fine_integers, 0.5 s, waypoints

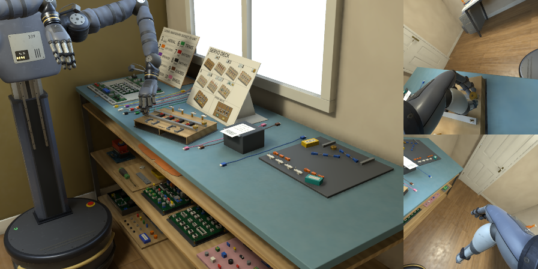R 435 72 1168, 0 0 -100, 100 0 0, 96, tips 15 -12 123, 21 106 124, 4 106 125, -13 107 122, -28 104 102. L 298 416 863, 0 1 -100, -71 71 0, 16, tips 15 -31 125, 24 -62 125, 6 -62 125, -10 -41 66, -22 -39 59. Base. Camera 2042 -324 1544, -79 46 -40, 52 85 -5
43481,7245,116805,-22217,-22206,4,9600,1493,-1206,12305,2112,10565,12424,394,10633,12532,-1255,10668,12163,-2816,10436,10223,29765,41568,86293,-12009,28980,107,1584,1517,-3093,12455,2378,-6169,12545,645,-6185,12544,-1028,-4061,6595,-2154,-3916,5923,0,0,0

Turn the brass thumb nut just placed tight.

43487,7267,116801,-22217,-22208,3,9600,1492,-1200,12307,2113,10562,12425,393,10631,12533,-1256,10666,12164,-2816,10434,10224,29728,41530,86257,-6271,30735,86,60,1643,-4933,11800,2264,-5314,12209,559,-5349,12123,-1022,-4057,6093,-2043,-3920,5483,4,0,-1
